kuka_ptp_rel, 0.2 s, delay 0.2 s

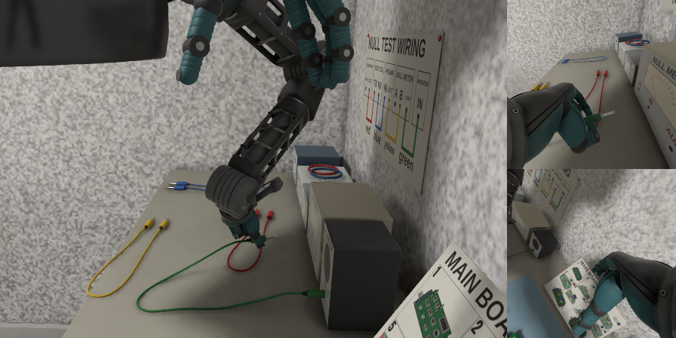R joints 50 40 -37 138 64 -97 18, 390 -96 464, 8 -10 -99, 60 80 -3, 96, tips 15 -12 123, 21 106 124, 4 106 125, -13 107 122. L joints 37 53 -113 119 40 -100 -119, 127 337 53, 24 33 -91, 80 -60 -1, 3, tips 18 -34 106, 18 -58 108, 7 -45 63, -10 -43 56. Torso joints 688. Base. Camera 587 -414 495, -51 81 -30, 84 54 2

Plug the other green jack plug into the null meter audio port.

L: PTP_REL {A1 1.25, A2 -0.92, A3 -2.36, A4 -2.19, A5 -4.36, A6 1.71, A7 -4.75}
L: GRIP(0.0)
L: SET_index({index_x 0.0, index_y 1.0, index_z -0.6})
L: SET_middle({middle_x 0.0, middle_y 0.0, middle_z 1.1})
